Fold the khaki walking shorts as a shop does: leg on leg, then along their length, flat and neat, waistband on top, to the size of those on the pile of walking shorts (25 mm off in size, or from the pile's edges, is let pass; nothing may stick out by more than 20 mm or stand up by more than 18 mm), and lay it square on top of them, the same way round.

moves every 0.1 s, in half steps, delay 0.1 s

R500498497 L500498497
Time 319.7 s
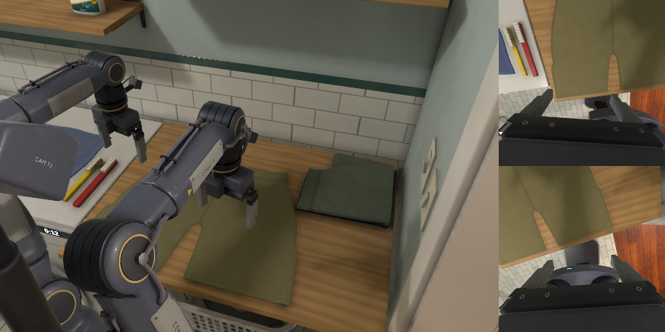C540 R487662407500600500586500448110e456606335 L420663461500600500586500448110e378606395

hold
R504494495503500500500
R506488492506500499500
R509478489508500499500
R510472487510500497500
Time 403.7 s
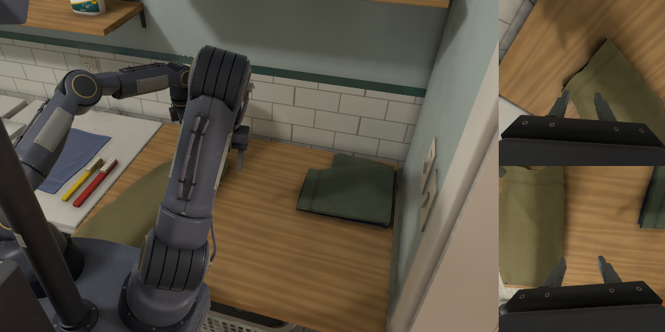C540 R483685475495600500598505483060e487583409 L448705534504600497536496407048e392630480

R494512559503506502500 L486502502497462498500
R494512559502508504497 L485502503497462498500
R497514559502508504500 L486502504497462498500
R497516559500506503500 L488502503496464499500
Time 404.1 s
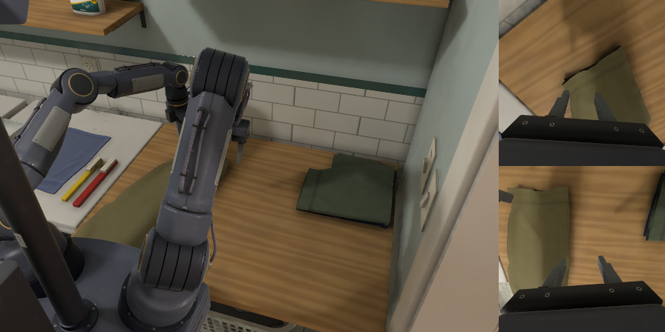C540 R482687486493600502598508479060e486588419 L445706535506600496557494418048e390629480

R494516556500506503500 L489504501496464499500
R495518555502506501500 L490504503497464498500
R496518553503506502500 L490504503497466498500
R496518550 L490504503498470499500
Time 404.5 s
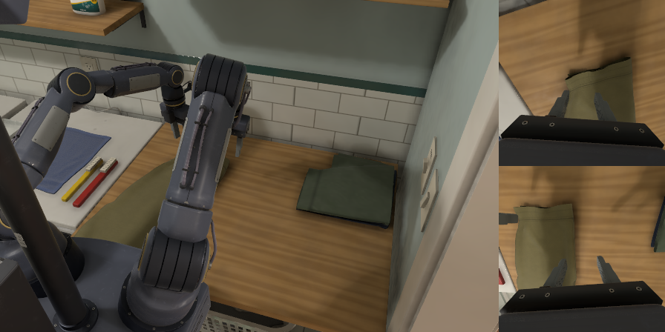C540 R482691500491600502596510474057e485596429 L443707536509600495578490439048e388628481

R495518547502504501500 L492506501498474499500
R494520543502504501500 L492506501498476499500
R494520539502504501500 L492506501498478499500
R496522537 L494504501498480499500
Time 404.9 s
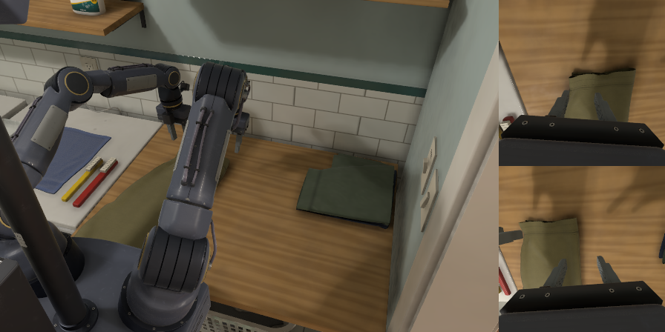C540 R481696510489599503595511471057e483604437 L441708537511599496589489456048e387628481

R495520532502502501500 L496506499498484499500
R495520529 L497506500500488500500
R496520525 L497506500500492500500
R495522519 L498504499500494500500
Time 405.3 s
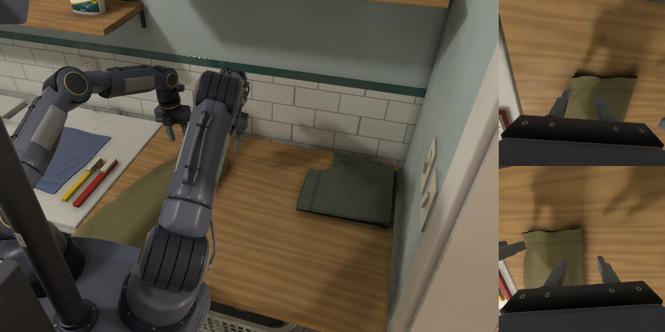C540 R480700517488599504595512470057e482611442 L440710537512599496594488467048e386628481

R495522516 L498506499
R495522516 L498506499500498500500
R496522515 L500508500
R497522513500500497500 L501508498
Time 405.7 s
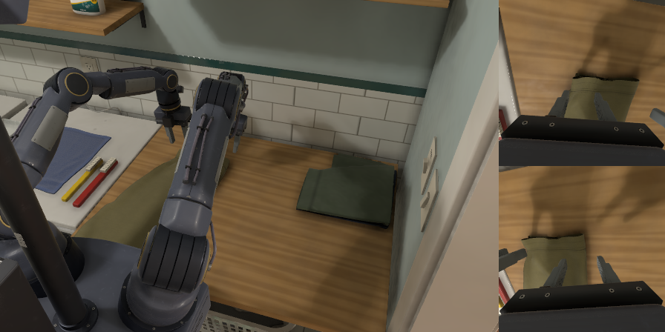C540 R479705522488599504595512470057e481617446 L440711538512599496595488470048e386629481

R497520510 L501508496
R497520510 L500508497
R497520508 L500508497502500501500
R498520506500502497500 L501508498
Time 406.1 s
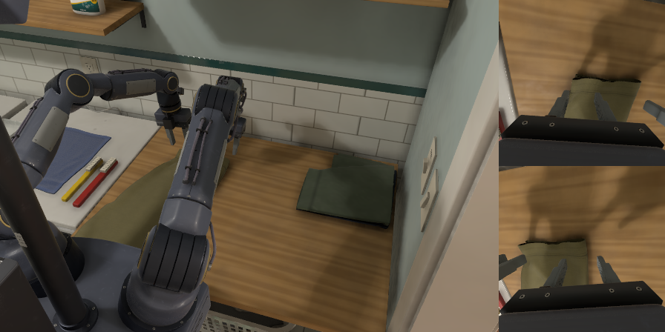C540 R478709524490599503595511470057e480623449 L440713538512599496595488470048e387630481

R498518503 L502506497
R496518502500500497500 L502506497500500503500
R497514500 L502506497
R497512500 L502504497
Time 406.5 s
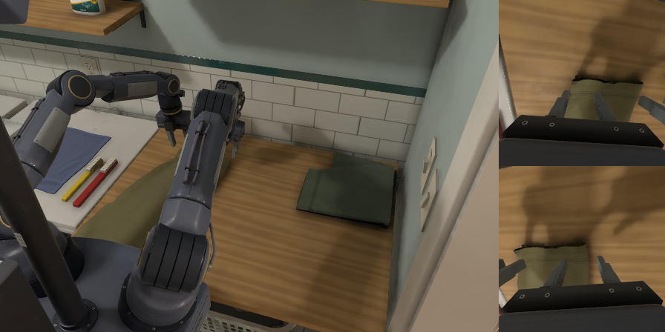C540 R478714526491600503595509469057e479626451 L441715538511599497595489470048e388631481

R500506500 L501502498
hold
hold
hold
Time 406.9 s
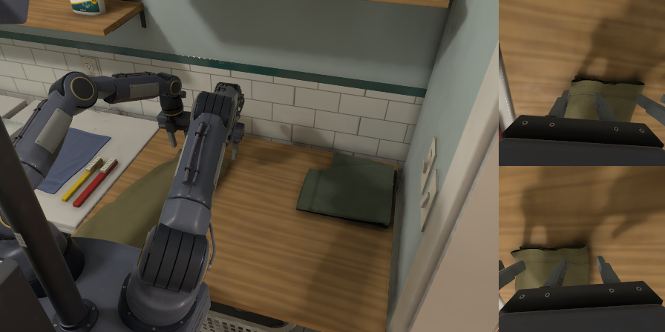C540 R477716526491600503595509470057e478628451 L441716538510599497595490470048e389632482

hold
hold
R498498496 L497498498
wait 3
R497502498 L497502498
R494506498 L494506498
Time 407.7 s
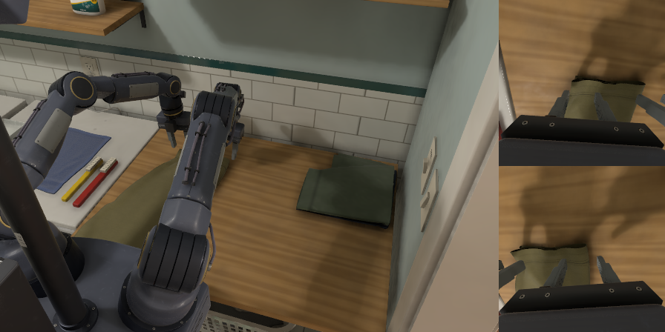C540 R477716526491600503595509470057e478628451 L441716538510599497595490470048e388631482

R491510498 L492510497
R490512500 L492512497e492516507
R491514498 L494514498e492518507
R491516498 L494516498e498516506
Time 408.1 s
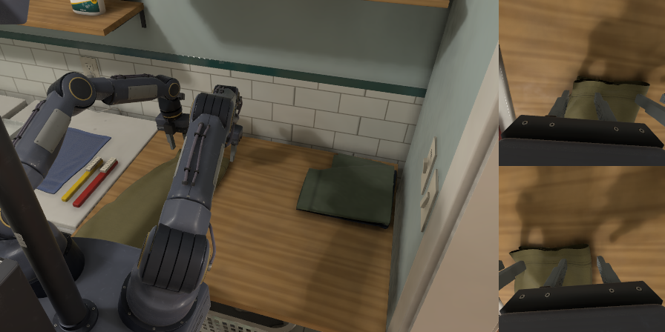C540 R476718527491600503595509470057e478629452 L440718538510599497595490470048e387632482

R494516498500500500500 L497516498
R497518498 L497518498
R500520497 L498520499
R501520498 L498520499
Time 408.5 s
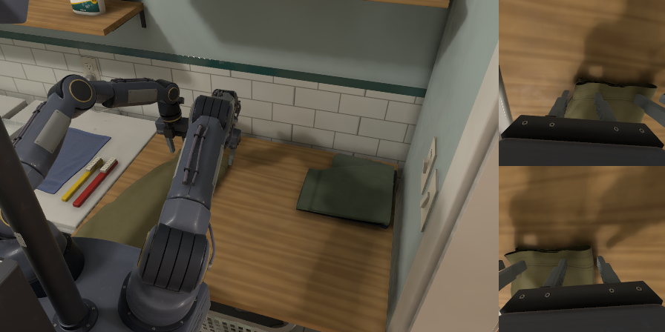C540 R475722527491600503595509470057e477631453 L439722538510599497595490470048e386634483

R501518498 L500518497
R500516497 L500516497
R500516497 L500516497
R500516497 L500516497
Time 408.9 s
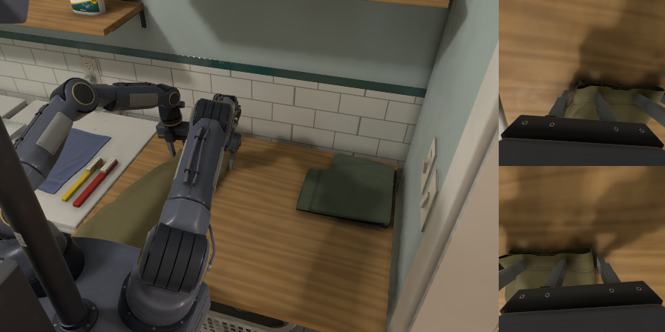C540 R475726527491600503595509470057e477634453 L439726538510599497595490470048e387637483

R500512497 L500512497
R500508497 L500508497
L500504497
R500504497
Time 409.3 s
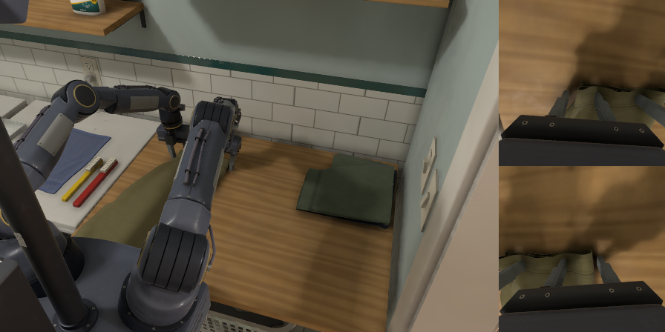C540 R475728527491600503595509470057e477635454 L439728538510599497595489470048e387639484

hold
hold
R500502497498500499493 L500502497500500500496
hold
hold
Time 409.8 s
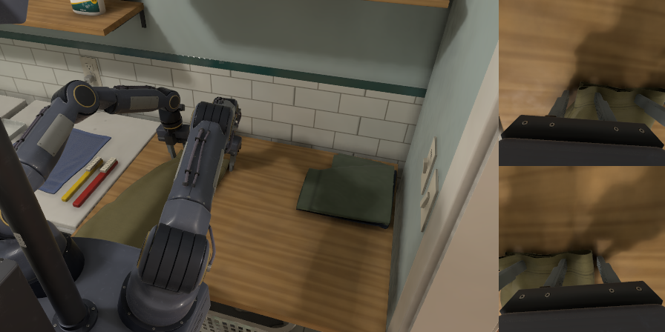C540 R475729527491600503595509469055e477636454 L439729538510599497595489470048e387639484

hold
R501502496500500500495 L497502498500502500495
R498502496 L500502497
R497504498500500500494 L500502497500500500495
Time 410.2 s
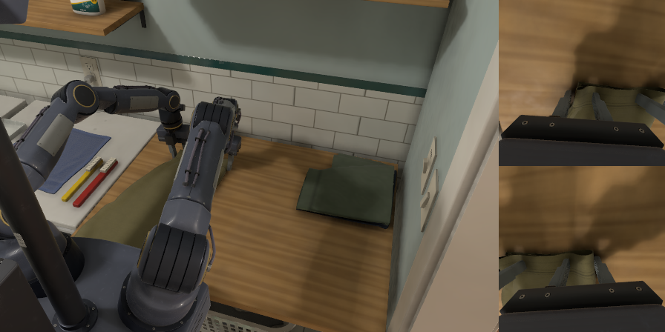C540 R474728527491600503595510469046e477636454 L439729538511599497594488469040e387639484

R497502498 L502502497
R497502498502500501495 L501502496498500499495
R494502498500500503500 L504502495
R494504498500500503495 L502504497500500497496
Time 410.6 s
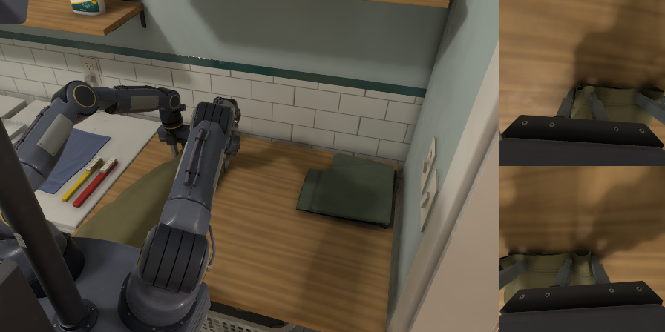C540 R474728527489599504595511469035e477636454 L440728538513599496594487470030e387639484

R494504498 L504502495500500497500
R494502498500500503494 L504502495498500496495
R493502499502500504500 L504504495498500496500
R494504498502500504495 L504504495498500496495
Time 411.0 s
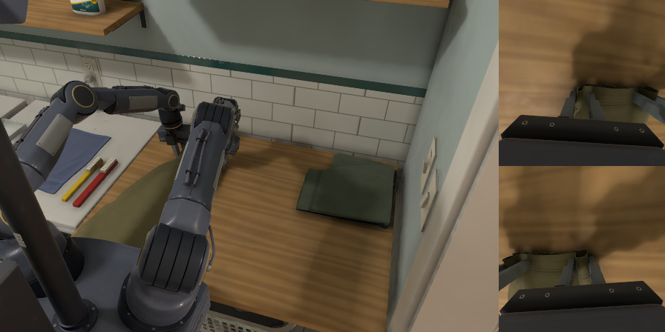C540 R472728528487599504594514469025e478636454 L441728537515599495594484470022e386639484

R494502498501498506500 L507502495499500494500
R494504498501500506494 L505504497498500493495
R494504498502500507500 L507502495496500492500
R494504498504500508493 L504504495496500492496
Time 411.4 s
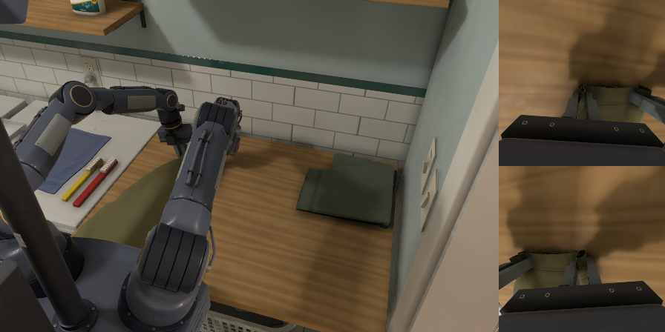C540 R471728528484599505594517470017e479636454 L442728537519598494593480470013e385640484

R493504499504500511500 L507504495496500489500
R493502499503500512495 L507504495496500486497
R493502499505500517500 L507504495495500483500
R492506497505500519495 L505504494495500483500
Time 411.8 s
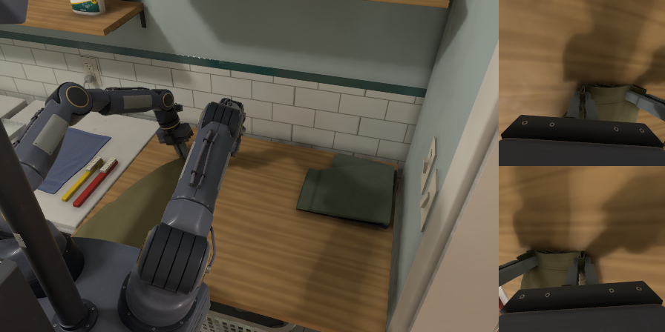C540 R470728528476597508592526471010e482636453 L443728537528596491591471471007e382641485

R494506498505500517495 L505502494497502488500
R495506496503500510500
L504504495498500499500
hold
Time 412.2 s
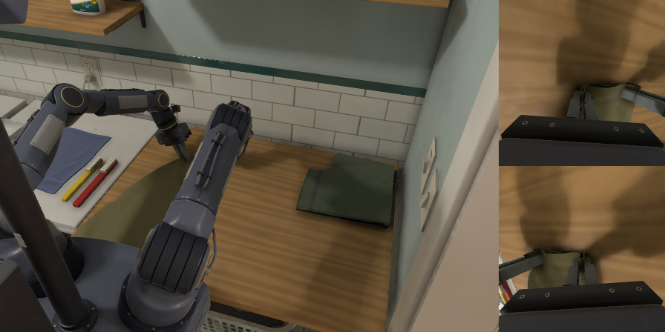C540 R470728529467594511589535471009e487637452 L443728537534593489589464471007e378643486

R495506496499500502500
hold
hold
hold
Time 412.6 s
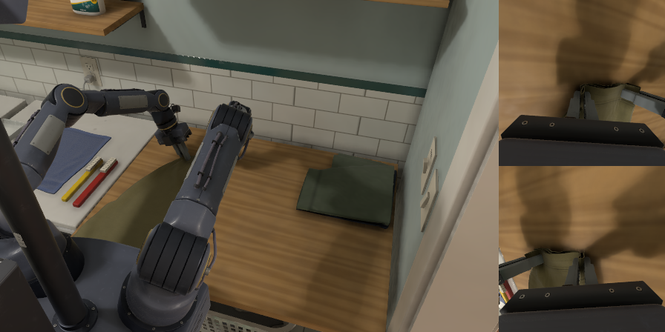C540 R469728529466593511589536471009e487637452 L443728537534593489589464472007e379643486

hold
R497500495504500501500 L501498496504502498500
R496496492509498502500 L501492493508502493500
R496490492513498500500 L499486492510502490500
R497482490516498500500 L499482492512500489500
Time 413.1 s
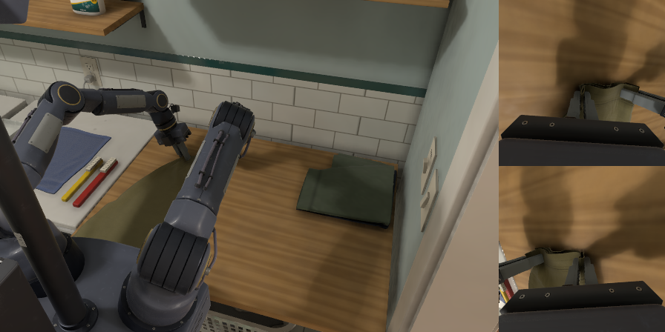C540 R469727528465593514589537474008e488635451 L443727536537593492588463470006e377641486

R497476490517500501500 L499476492514500488500
R497476490519500502500 L497474490516502487500
R497476490522498502500 L497474490516502487500
R497474490522498502500 L496476492516502487500
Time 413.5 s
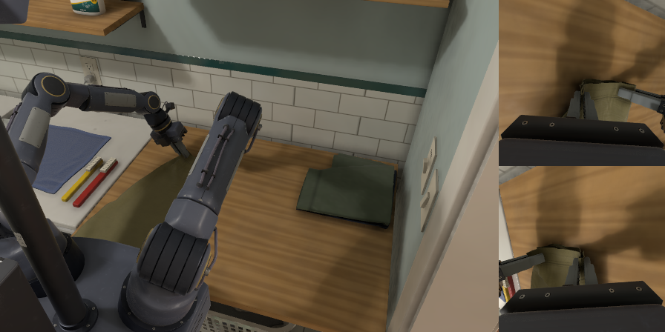C540 R468723527465590526589541479008e492627447 L443723535544590501584459465006e369635485

R497474490522498502500 L499474492516502487500
R499476492519498502500 L498474493516502487500
R498478493519498502500 L499478492514502488500
R498480493516498502500 L498480493514502488500
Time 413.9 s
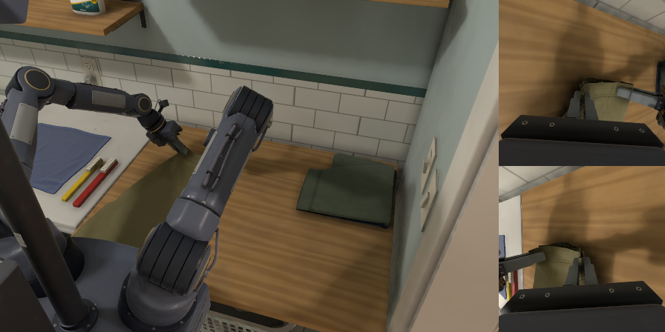C540 R468719525463585538589544486008e498621442 L443718534552585510580456459006e362629483

R498484493514498501500 L498480493510502490500
R499484494512500502500 L497484495509500492500
R500490497507500501500
R500494497 L500496497
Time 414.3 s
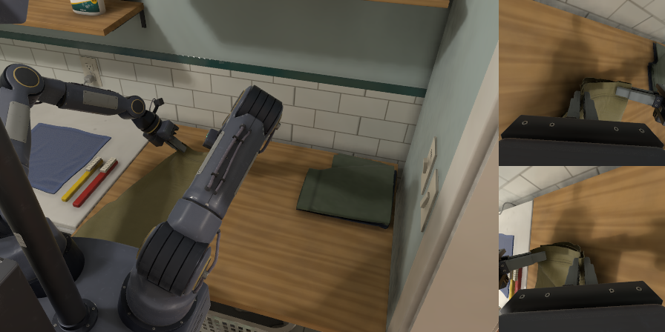C540 R468716524462581545588546491008e502618438 L442715533557580516577454456006e356627482

hold
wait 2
R499492494506500499500 L498492493505502497500
R497486490511498499500 L497486490511502493500
R497480488517498498500 L496480486513502493500
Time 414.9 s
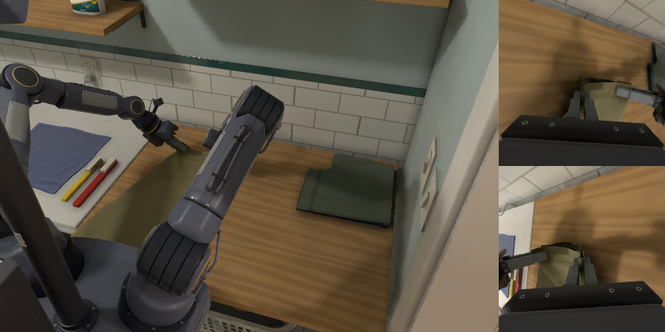C540 R468715524462580547588546492008e503618437 L442715533558580516576454455006e355627481

R496478486518498497500 L496478486516502492500
R497474485520498498500 L494476485517502491500
R494474485520498498500 L495474483517502491500
R495472483522498497500 L495472481519502489500
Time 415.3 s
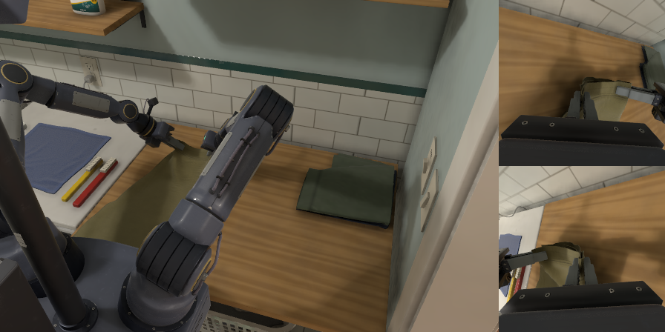C540 R467711522463574556589545499008e508616433 L442711530563574524573455449006e351623479

R493470479524498496500 L495470481522502489500
R493468477524498496500 L492468478522502489500
R493468477524496496500 L493466477522502489500
R493466477525496497500 L493466474522504489500
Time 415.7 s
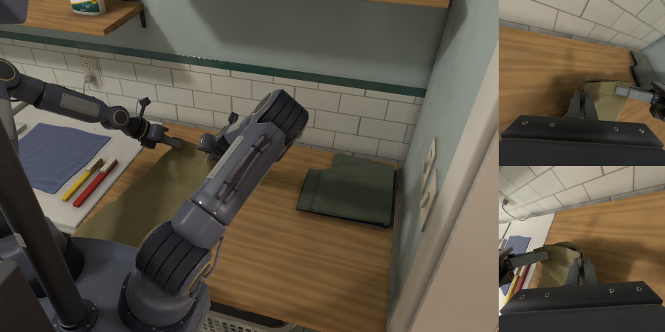C540 R466706519464567565590543506008e515615427 L441706527567566532570457443006e346619476

R492464475525496497500 L493466474522504489500
R491466473525498494500 L493466474522502489500
R491466473525498494500 L491468473523502490500
R491466473524498496500 L490468471523502490500
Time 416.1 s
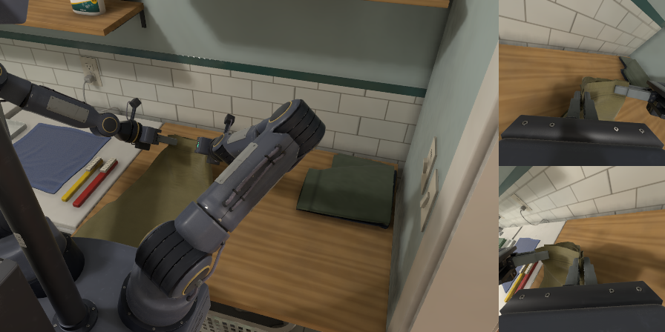C540 R464698513464554576591538516007e522617421 L439698522573554541565462434006e341616473

R491466473521496496500 L490468471520504491500
R490468471522496495500 L492468471520504491500e488486486
R490470471521498496500 L492468471519502492500e493484487
R491472470519498495500 L492470471519502492500e492488488
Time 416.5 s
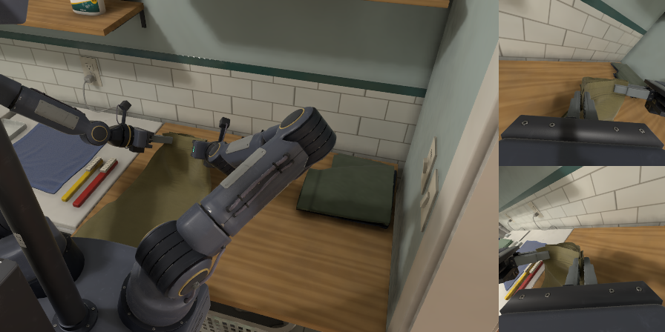C540 R463692508465543583592531523007e527618415 L437692516577543547561468428006e338613469

R491470473518498497500 L491472473516502492500
R491474473517496495500 L491476473516502492500
R491476473517498495500 L493474474515502494500
R492478475514498496500 L492476475514502496500
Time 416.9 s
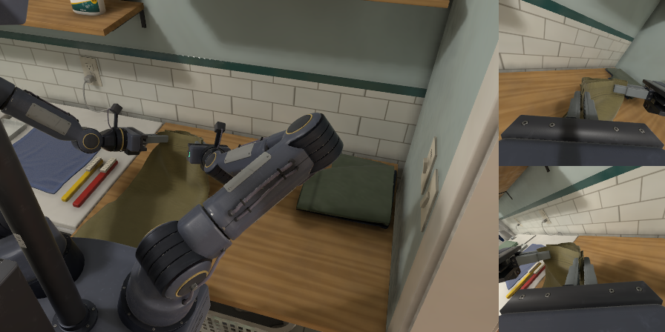C540 R461686503465533588593526528007e529619412 L435686511580533550559474423006e336611467

R492480478512498497500 L492478478511502496500
R493482479510498497500 L493482479511502496500
R494484482510498497500 L497484482510502497500
R496490489 L497492488
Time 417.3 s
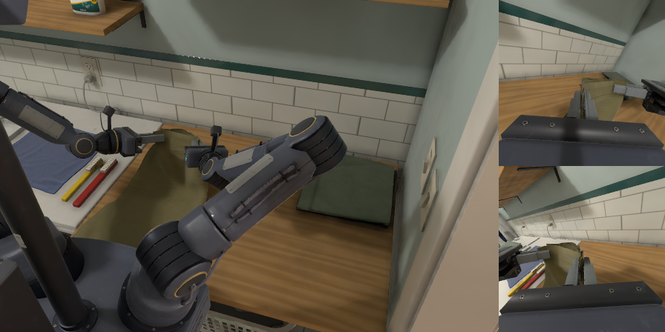C540 R460683499464527590593521531007e530618410 L434682507581527552557479421006e334609465

L499496494501500498500
hold
hold
hold
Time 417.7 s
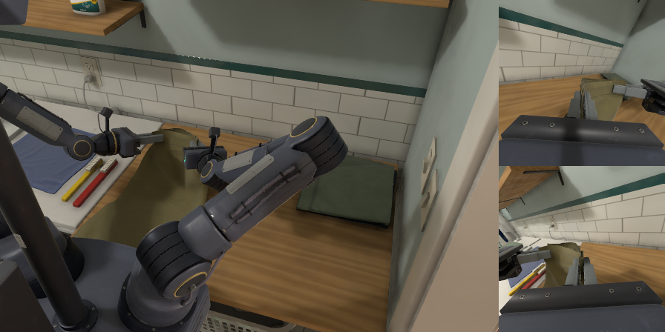C540 R459681497464524590593519532007e531618409 L434681505582524552557480420006e334609464

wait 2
B495500500
L498498499 B484500500
B470500500
R497494490501500498500 B456500500
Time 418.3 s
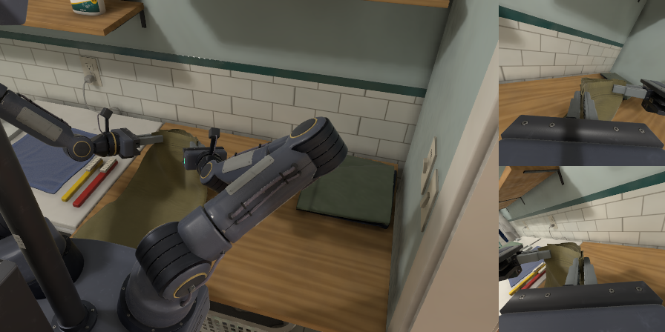C540 R459682495464524590593520532007e530618407 L433682504582524552557480420006e333609462

B446500500
B438501500
B435501501
B435500501
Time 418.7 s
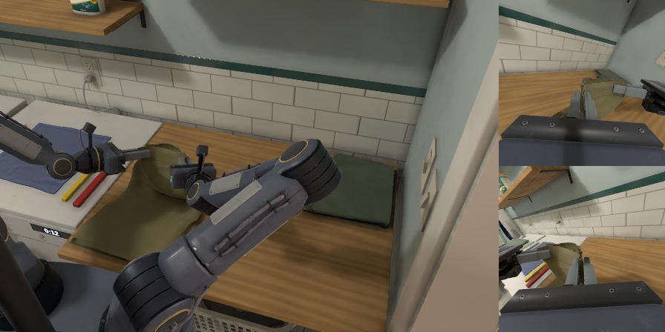C540 R452681475464524590593519532007e523618387 L426681483582524552557480420006e327608442

B441500500
B449500500
B461500500
B475500500
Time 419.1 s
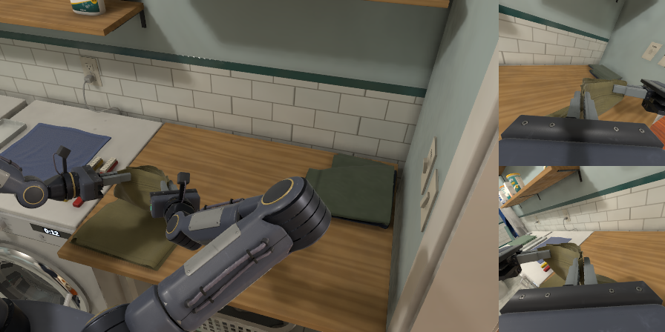C540 R444681451464524590593519532007e516618364 L419681459582524552557481420006e319609419

B489500500
hold
hold
hold
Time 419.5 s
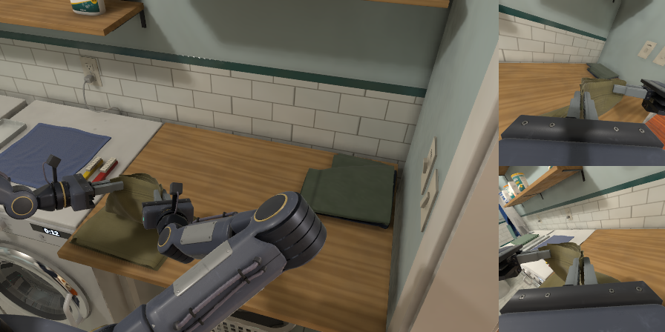C540 R442681445464524590593519532007e514618358 L417681453582524552557480420006e317609413

hold
hold
hold
hold
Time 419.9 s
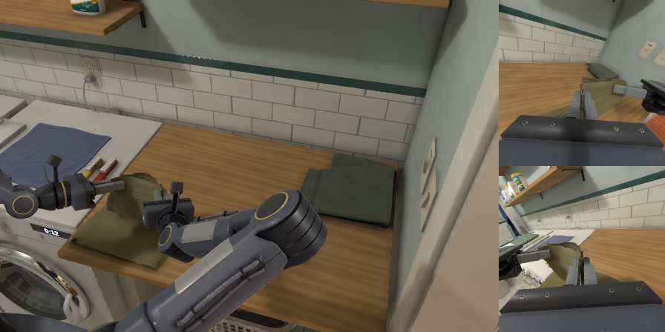C540 R442681445464524590593519532007e514618358 L417681453582524552557480420006e317609413

hold
hold
hold
hold
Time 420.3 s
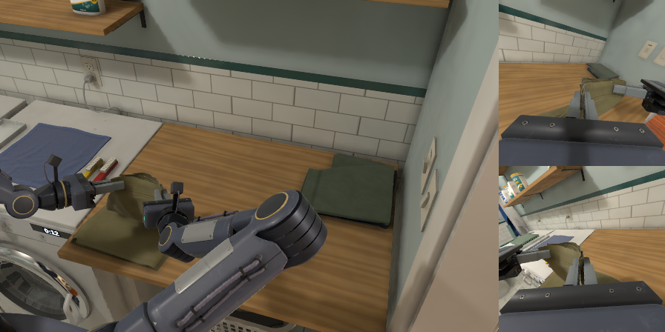C540 R442681445464524590593519532007e514618358 L417681453582524552557480420006e317609413

R497504490503500500500 L496504492503500500500
R496510486506498499500 L494510485507502498500
R495516481507498498500 L492516481508502496500
R493516479508498496500 L492516481508502496500
R490518477510496497500 L492518478508502496500
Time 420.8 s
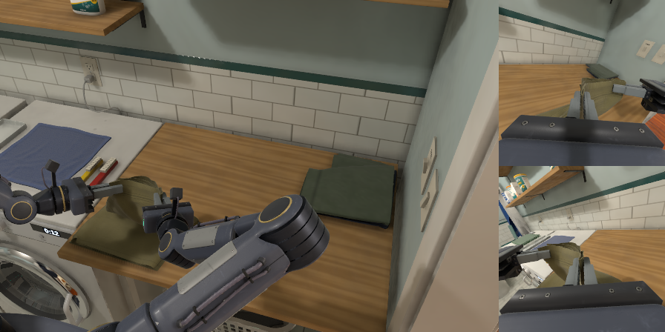C540 R442683444463522590593518533007e515621358 L416683452582522552556482419006e316612414

R492520475511496499500 L492520475510504497500
R493522474512496497500 L492522475511504496500
R491522473511496496500 L490524474511504496500
R491524473511496496500 L488526473511504496500
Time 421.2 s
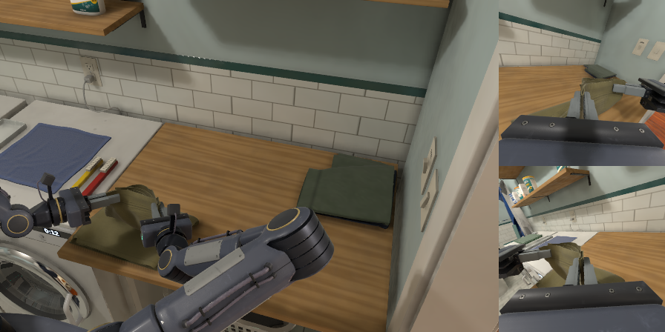C540 R440688439462516591592514536007e518630360 L414687447584516552554487417006e314618417

R491528473510496497500 L488528473511504496500
R491528473511496499500 L490528471511504496500
R491528473510496497500 L490528471510504497500
R491530473511496496500 L490530471510504497500
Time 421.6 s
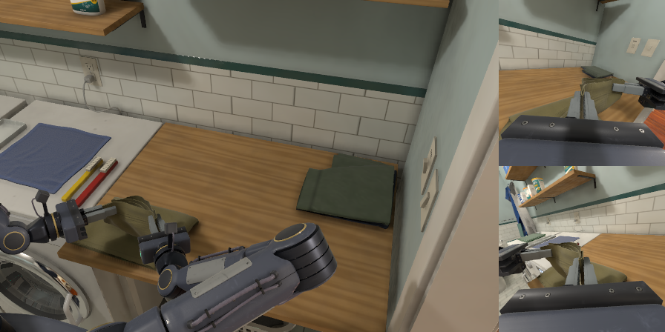C540 R439693433460510591591509540007e521640360 L412693442586510551552491415006e312628421

R491530473511496496500 L490530474508504496500
R491530473510496497500 L490530474508504496500
R493528474510496497500 L490528474508504496500
R494528475508496496500 L490528477510504497500
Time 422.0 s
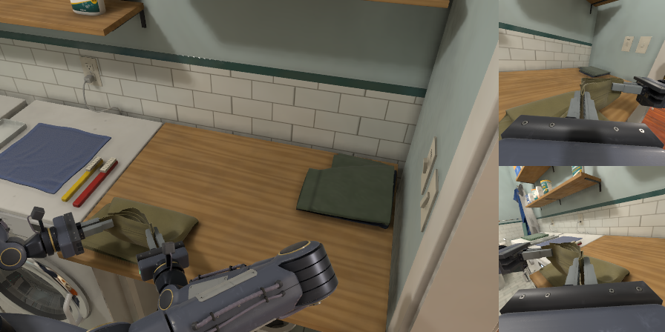C540 R437699428457504590590504542007e523650360 L410699437587505549549495413006e310638423

R493526477507496498500 L491526480507504498500
R493524479507496498500 L492524481507504498500
R495522481507496498500 L492522481507504498500
R494520482 L494520482
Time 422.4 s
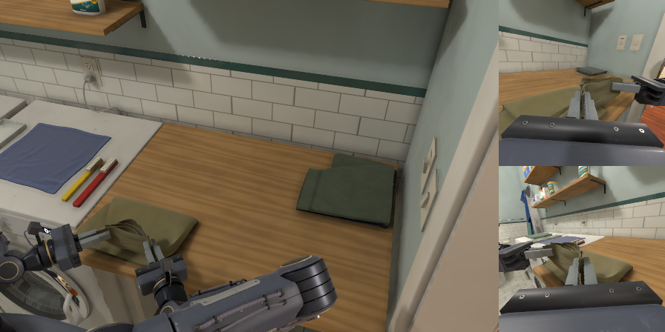C540 R436705424455500589589501545007e523658359 L408705432589500546546499411006e308646423

R494520482504496498500 L494520482503502500500
R496516486 L496516486504502498500
R499514489504498498500 L496514489504502498500
R499508492 L496508492503502500500
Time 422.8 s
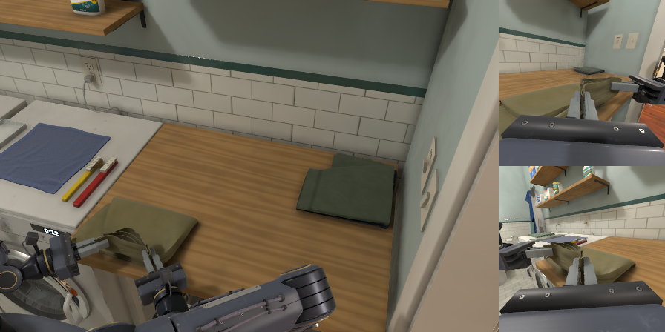C540 R435709421453498588588498547007e523663358 L407709429589498545545501411006e307652423

hold
R500498497
hold
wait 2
L498500499503500500500
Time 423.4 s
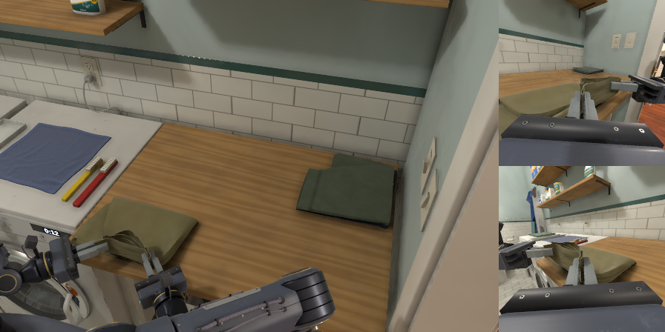C540 R434711420453497588588497547007e523665358 L407711429590497544544502410006e307653423

R501500498503498500508 L498500499503502500510
R501500498504498498500 L498500499503502500500
R500502497504498498516 L498500499503502500517
L498502499
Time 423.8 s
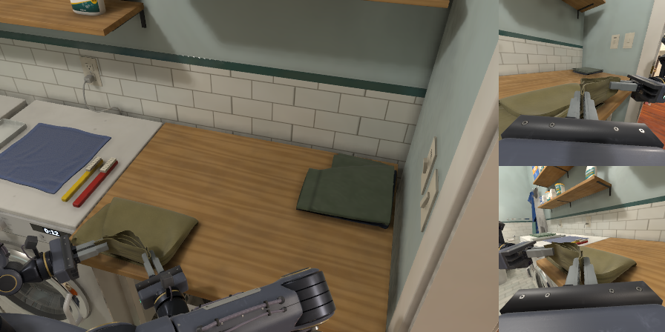C540 R434711420452496588588497548007e523665358 L407711429590497543543504410006e307653423

R501502496501498498524 L497502498503502500525
R501500496501498498500
R501502496501498498505 L497500498503502500505
R501502496500498500500 L497500498
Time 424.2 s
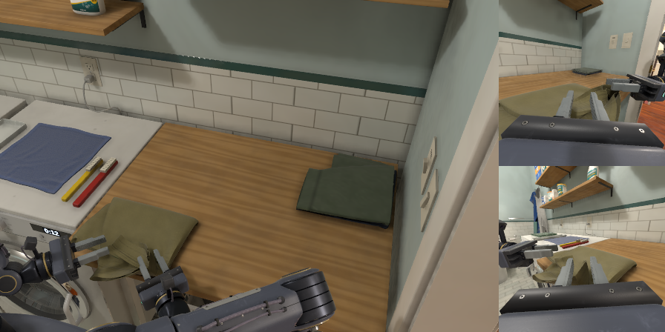C540 R435711419451496587587495549031e523665358 L406711429591496542542505409031e307654423

R502502494500496500500 L495502496500502500500
R505500491 L491502495
R507500485500498500504 L485502493499502502504
R509500482499498502500 L482500491499504502500
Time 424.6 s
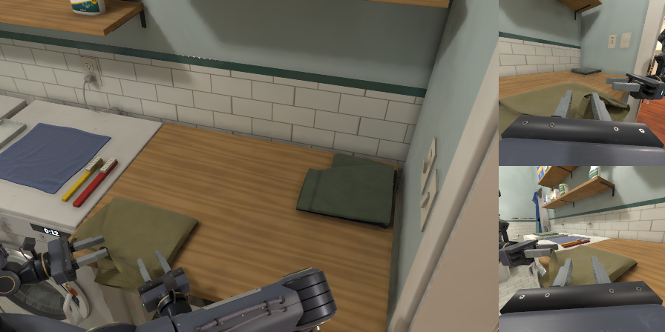C540 R435712419449496586586495551036e524664357 L405712428591496541541505409036e307653423

R512502479497496500500 L480500489497504500503
R515502478 L476502491
R516502477497498500505 L473502492497502500500
R517500478 L473500492
